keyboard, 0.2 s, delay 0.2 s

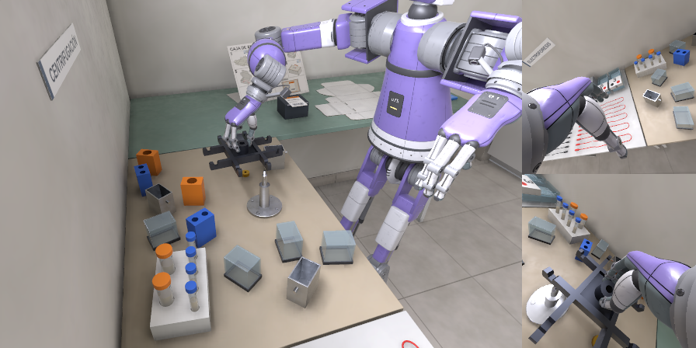R -56 471 844, -1 100 0, -84 0 -54, 27, tips 15 25 124, 26 68 126, 6 67 125, -10 43 55. L 301 300 439, 0 100 0, 84 0 54, 96, tips 15 12 123, 21 -106 124, 4 -106 125, -13 -107 122. Base. Camera 657, 0 56 83, 100 0 0

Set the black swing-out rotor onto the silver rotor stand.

R> d23 s20 x15
